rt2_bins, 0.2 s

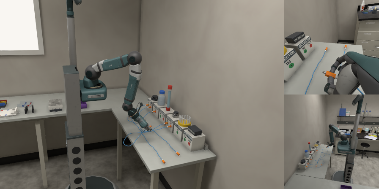R 425 -246 108, 69 18 -70, 0 -97 -24, 1, tips 17 35 105, 21 57 107, 6 45 63. Camera -189 -1581 897, 35 87 -34, 93 -36 4

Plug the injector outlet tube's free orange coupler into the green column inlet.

0 143 160 131 144 128 134 255 129 132 125 129 125 125 128 128 128
